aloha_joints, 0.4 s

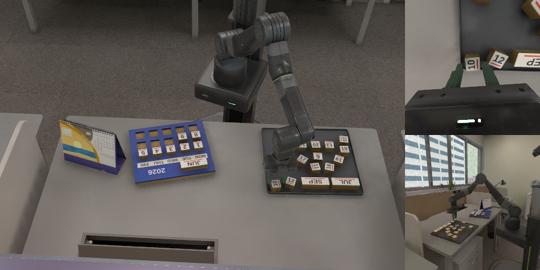R joints -43 53 64 0 63 13, 557 369 55, 0 0 -100, -49 87 0, 40. Torso joints 411. Base. Camera 1607 509 1448, -61 -25 -75, -39 92 1
[-0.742, 0.933, 1.110, 0.004, 1.099, 0.228, 0.37, 0.411, 0.000, 0.000, 0.000]

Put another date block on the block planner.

[-0.746, 0.956, 1.128, 0.001, 1.053, 0.233, 0.00, 0.411, 0.000, 0.000, 0.000]
